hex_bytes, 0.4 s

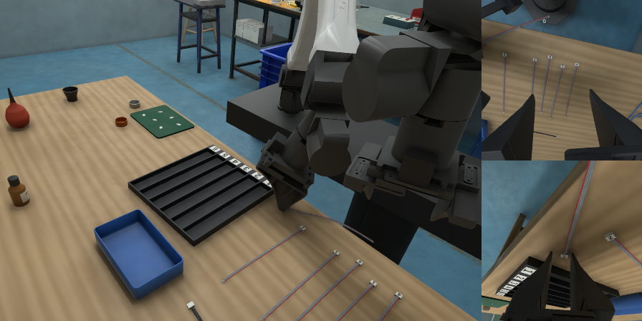R 120 425 491, -41 91 9, -22 0 -98, 25. L 234 277 336, 5 100 -4, 86 -6 -51, 75. Camera 439, 5 56 82, 100 -8 0

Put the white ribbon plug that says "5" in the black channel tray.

8008087FF7FD807801E74800800800800800800000
